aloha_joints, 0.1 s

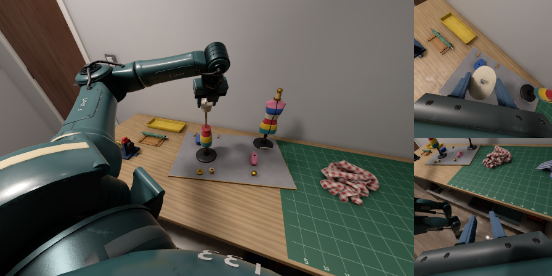R joints 39 104 -58 77 -23 77 81, 356 -541 204, 39 66 -64, 86 -50 0, 29. L joints 114 64 -99 107 -112 102 92, 489 411 301, 33 47 -82, 82 -57 1, 52. Torso joints 404. Base. Head 42 37. Camera 94 58 526, 60 53 -60, 66 -75 0
[1.994, 1.123, -1.730, 1.867, -1.955, 1.778, 1.599, 0.47, 0.681, 1.813, -1.013, 1.340, -0.410, 1.345, 1.418, 0.26, 0.404, 0.000, 0.000, 0.000, 0.727, 0.648]

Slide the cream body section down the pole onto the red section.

[1.933, 1.145, -1.772, 1.906, -2.004, 1.710, 1.654, 0.43, 0.680, 1.812, -1.014, 1.340, -0.410, 1.344, 1.418, 0.26, 0.404, 0.000, 0.000, 0.000, 0.727, 0.648]
